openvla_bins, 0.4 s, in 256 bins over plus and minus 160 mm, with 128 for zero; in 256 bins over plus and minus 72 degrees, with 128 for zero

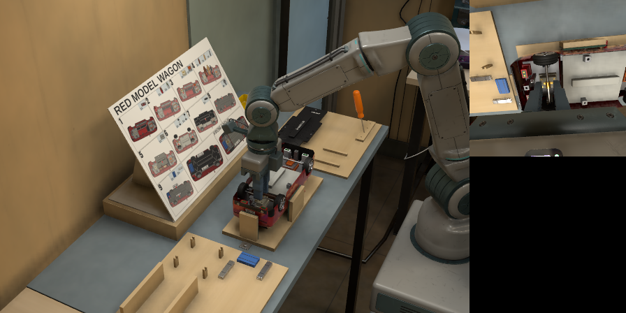R 60 79 1432, 1 82 57, 48 -50 72, 18. Camera 983, -2 -82 -57

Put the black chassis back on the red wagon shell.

134 100 132 128 119 122 73
